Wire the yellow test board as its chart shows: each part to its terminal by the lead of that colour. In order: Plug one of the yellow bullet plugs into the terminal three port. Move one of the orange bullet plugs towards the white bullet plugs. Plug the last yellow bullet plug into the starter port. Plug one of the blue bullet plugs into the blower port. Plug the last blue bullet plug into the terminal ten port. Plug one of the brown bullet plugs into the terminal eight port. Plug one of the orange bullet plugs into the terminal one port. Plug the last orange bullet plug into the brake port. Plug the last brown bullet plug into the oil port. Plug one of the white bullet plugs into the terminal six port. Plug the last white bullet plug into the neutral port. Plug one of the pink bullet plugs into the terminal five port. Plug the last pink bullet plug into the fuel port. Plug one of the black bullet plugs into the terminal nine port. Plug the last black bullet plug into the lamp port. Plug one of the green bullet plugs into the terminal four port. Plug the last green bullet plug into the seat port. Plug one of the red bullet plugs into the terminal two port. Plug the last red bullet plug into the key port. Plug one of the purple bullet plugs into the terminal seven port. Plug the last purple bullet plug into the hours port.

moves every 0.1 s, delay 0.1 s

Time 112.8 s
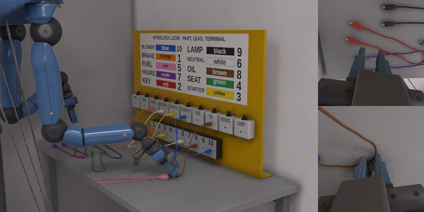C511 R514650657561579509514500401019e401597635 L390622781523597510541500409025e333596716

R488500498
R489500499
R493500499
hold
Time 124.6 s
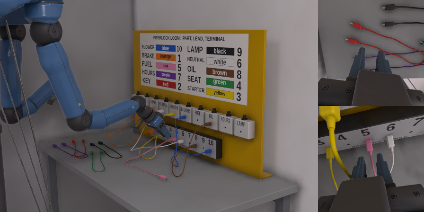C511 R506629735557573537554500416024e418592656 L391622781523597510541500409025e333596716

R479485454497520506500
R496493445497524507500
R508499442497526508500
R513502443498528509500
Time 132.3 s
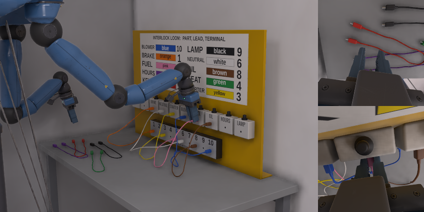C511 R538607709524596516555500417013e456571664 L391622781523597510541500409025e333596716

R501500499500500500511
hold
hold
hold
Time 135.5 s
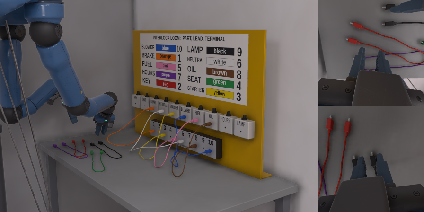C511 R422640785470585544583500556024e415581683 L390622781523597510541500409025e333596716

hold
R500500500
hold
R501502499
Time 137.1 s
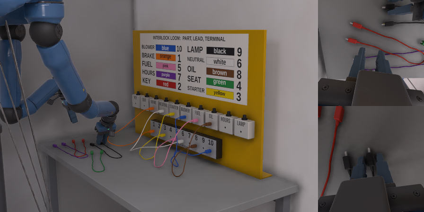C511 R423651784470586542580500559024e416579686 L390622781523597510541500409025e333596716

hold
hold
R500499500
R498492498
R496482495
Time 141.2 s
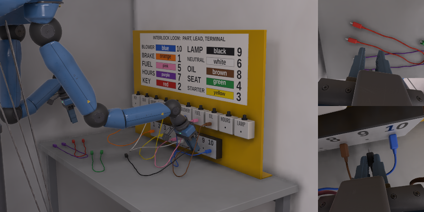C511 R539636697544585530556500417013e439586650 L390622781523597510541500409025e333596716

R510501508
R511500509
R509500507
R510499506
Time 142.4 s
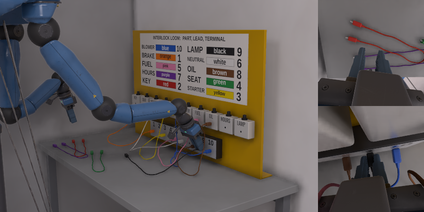C511 R544636701543585529556500417013e446581654 L390621781524597511541500409025e333596716

hold
hold
hold
R502501502500500500511
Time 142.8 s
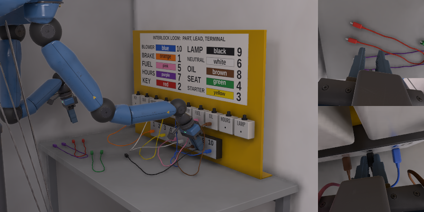C511 R544636701544585529556500417013e445582654 L390622781523597510541500409025e333596716

hold
hold
hold
hold
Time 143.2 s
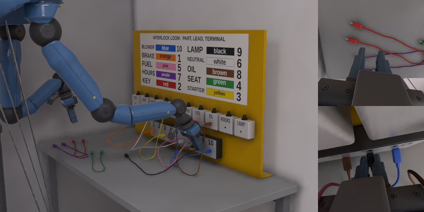C511 R544636701544585529556500417021e445582654 L390622781523597510541500409025e333596716

hold
R499499499
R493496496
R486491491
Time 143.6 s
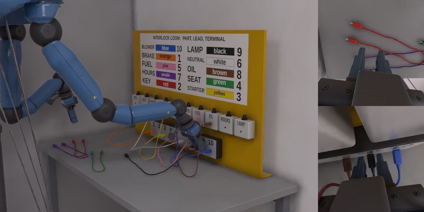C511 R545636702544585530556500417024e445582654 L390622781523597510541500409025e333596716

R475482483500499500500
R464475477500497500500
R456472476500491500500
R451473481500484501500
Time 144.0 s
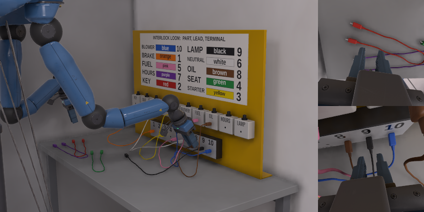C511 R534629695544585530557500418024e434589648 L391622781523597510541500409025e333596716

R447483499499479501500
R445494519499476501500
R447501531499473501500
R449505535498471501500
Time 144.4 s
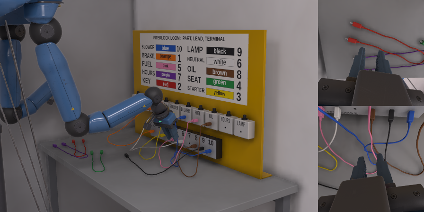C511 R511621693533585541578500438024e421594643 L390622781523597510541500409025e333596716

R450506536498470501500
R450506535499470501500
R450506535499470501500
R450506535499470501500
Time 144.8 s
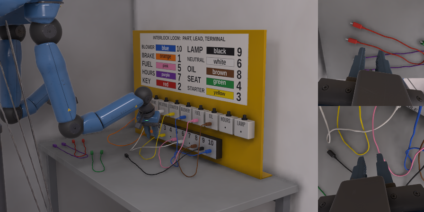C511 R489623709512587548597499477024e415595644 L390622781523597510541500409025e333596716

R449508535499473501500
R450511534499475501500
R461524526499479500500
R475536517499484500500
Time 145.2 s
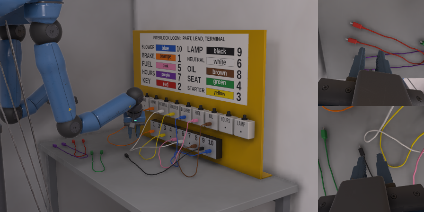C511 R467627724491588547598500518024e413595646 L390622781523597510541500409025e333596716

R487535508500491500500
R496525503
R499513500
R500504499500500500500
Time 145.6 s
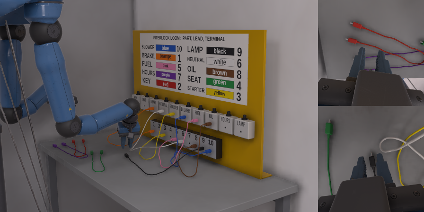C511 R460641729485588544594500533024e412595647 L390622781523597510541500409025e333596716

hold
hold
R501503498
R502507495
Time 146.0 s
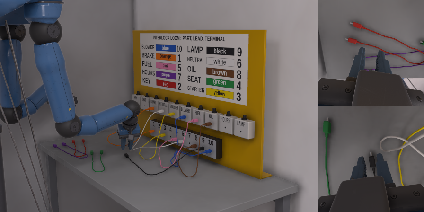C511 R460642728485588544594500533024e412595647 L390622781523597510541500409025e333596716

R502513494
R502518495
R501517497
R500511499
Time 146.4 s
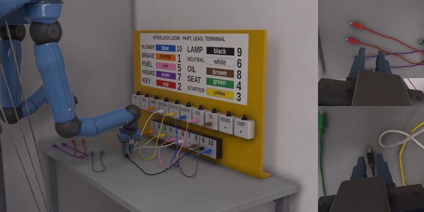C511 R461648726484588544594500533024e411595646 L390622781523597510541500409025e333596716

R500505500
hold
hold
R500500500500500500476
hold
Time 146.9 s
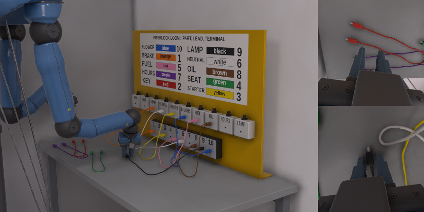C511 R461651726485588544594500533024e411595646 L390622781523597510541500409025e333596716

hold
hold
hold
hold
R500498500
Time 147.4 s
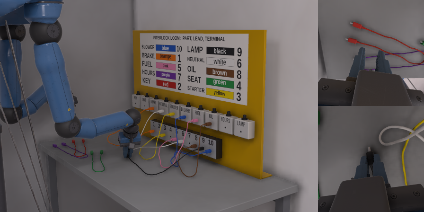C511 R461651726485588544594500533013e411595646 L390622781523597510541500409025e333596716

R499491498
R497480496
R495464492
R493450488500501501500
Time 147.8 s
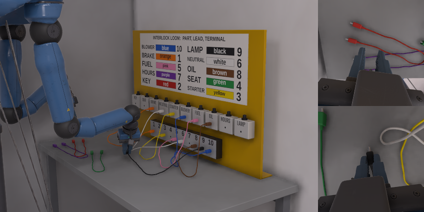C511 R460644725485588544594500533013e411595645 L390622781523597510541500409025e333596716

R492442486500504501500
R495440485500507500500
R507447479499509500500
R520456471499511501500
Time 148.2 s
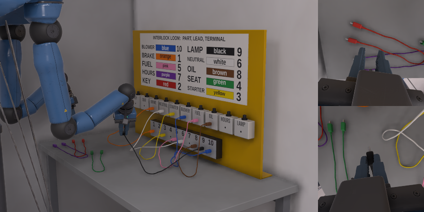C511 R458619718489588546597499526013e408596643 L390622781523597510541500409025e333596716

R535470465500514501500
R546484462500516500500
R551493460500517500500
R552497460500519500500
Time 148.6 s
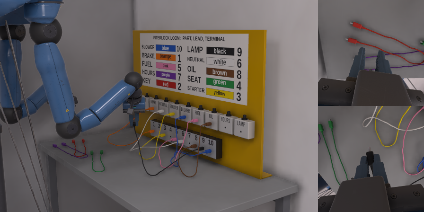C511 R474608703498588547600500504013e413595643 L390622781523597510541500409025e333596716

R553498460499520500500
R553498460499520500500
R553499460500521499500
R553499460500521499500
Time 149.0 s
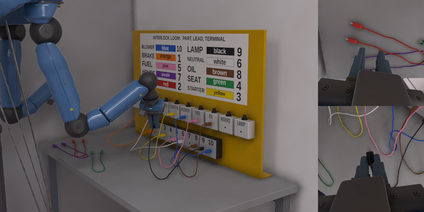C511 R497607685511588546597501475013e422594641 L390622781523597510541500409025e333596716

R552499459499521500500
R553499459499521500500
R553499459500520499500
R553498458500519499500
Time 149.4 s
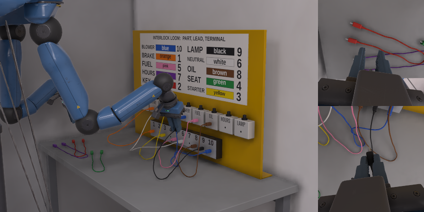C511 R520607668525588540584501446013e433590638 L390622781523597510541500409025e333596716

R553498459499518500500
R553499460499517500500
R554499462500516499500
R556498467500514499500
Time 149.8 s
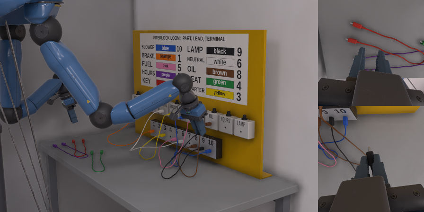C511 R543606650534588532568501427013e447583634 L390622781523597510541500409025e333596716

R556498486499511499500
R551499505499508500500
R538499513500505500500
R524499513
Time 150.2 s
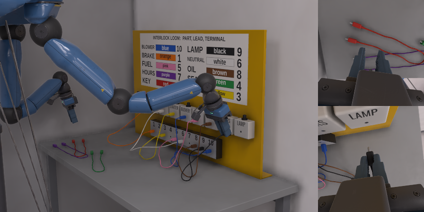C511 R566606646538589527557501417013e463570633 L390622781523597510541500409025e333596716

R511499508
hold
hold
hold
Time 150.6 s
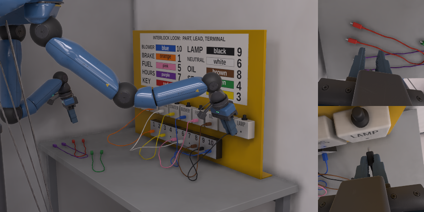C511 R570606649539588526556501417013e468565634 L390622781523597510541500409025e333596716

R506501503500500499500
R510502507
R510501508
R509500507
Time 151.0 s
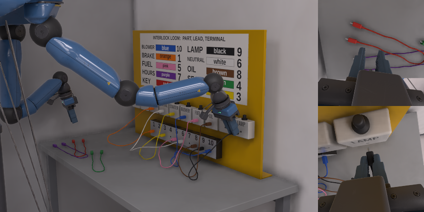C511 R573607651539588527556500417013e470563635 L390622781523597510541500409025e333596716

R510499506
R513499508
R515499509
R514500508
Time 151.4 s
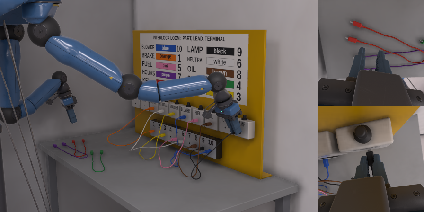C511 R575606653538589526556501417013e474558636 L389621781524597511540500409025e333596716

R512500507
R510500505
R506500502
R501500499
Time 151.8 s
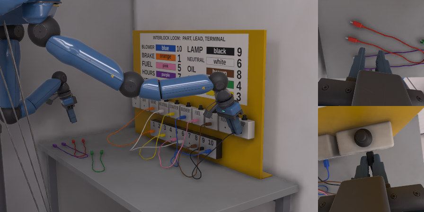C511 R576606653538589526556501417013e475556636 L390621781524597510541500409025e333596716

R500500500
R500500501
hold
hold
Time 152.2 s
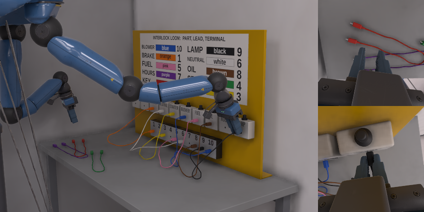C511 R576606653539588526556500417013e473559636 L390622781523597510541500409025e333596716

R501500501500500499511
hold
hold
hold
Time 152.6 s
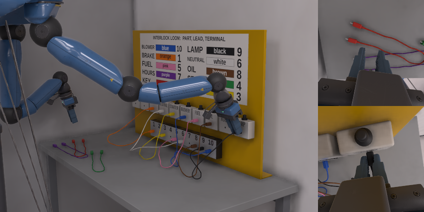C511 R576606653540588526555500417013e473559636 L390622781523597510541500409025e333596716

hold
hold
R498499499
R493494495
